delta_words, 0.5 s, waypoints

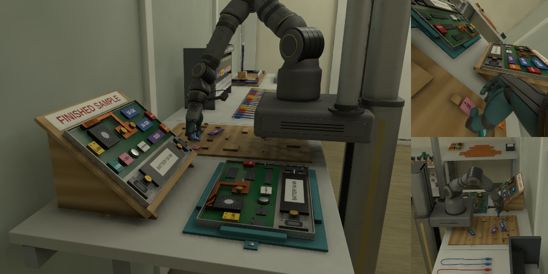R -36 326 1018, -1 100 0, -37 0 -93, 20, tips 13 17 91, 14 62 91, 6 37 62. Base. Camera 1124, 0 30 95, 100 1 0

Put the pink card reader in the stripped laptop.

R right 1 down 32 ccw 1 tipright 1 open 1t500500500i500500500m500500500
